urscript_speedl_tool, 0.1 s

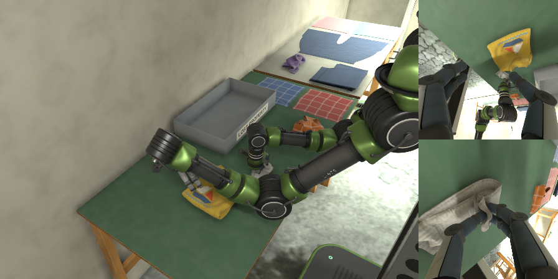R 192 957 1020, 33 76 55, 40 -64 65, 0, tips 0 -9 146, 12 5 148, -12 6 148. L -88 739 740, 34 93 13, -33 -1 94, 75, tips 0 46 145, 12 -46 147, -12 -45 146. Base. Camera 1004, -3 62 78, 100 4 0

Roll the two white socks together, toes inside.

speedl(in_tool([0.001, -0.007, -0.003, 0.00, -0.03, -0.05]), a=5) # right
rq_move(255) # right
set_thumb([0.000, 0.000, 0.000]) # right
set_index([0.000, 0.000, 0.000]) # right
set_middle([0.000, 0.000, 0.000]) # right
speedl(in_tool([0.000, 0.000, 0.000, 0.00, 0.00, 0.00]), a=5) # left
rq_move(103) # left
set_thumb([0.000, 0.000, 0.000]) # left
set_index([0.000, 0.000, 0.000]) # left
set_middle([0.000, 0.000, 0.000]) # left
set_base([0.000, 0.000, 0.00])
